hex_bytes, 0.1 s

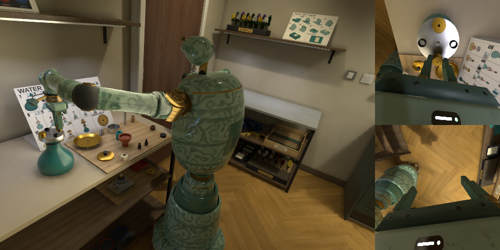R 327 542 1560, 0 100 0, 54 0 84, 110. L -519 504 864, 0 100 0, -73 0 69, 25. Base. Camera 716, 6 44 89, 99 -13 0

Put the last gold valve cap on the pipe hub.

8008008008008008000007FF80181F800800800FFF800800800
